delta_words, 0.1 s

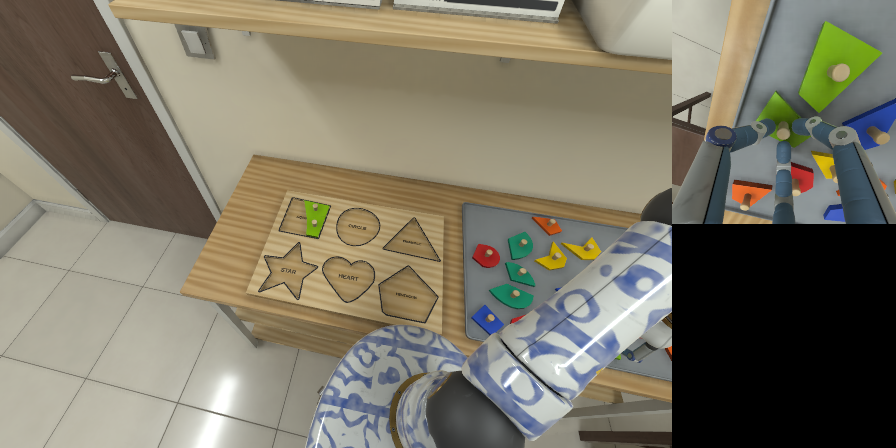R 647 730 185, -1 100 0, 31 1 95, 23, tips 0 -20 146, 17 10 146, -17 10 146. Base. Camera 1526, 0 82 57, 100 0 0

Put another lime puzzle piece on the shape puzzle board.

R down 8 tipaway 0 close 6t500504500i497498500m504498500 B500500500
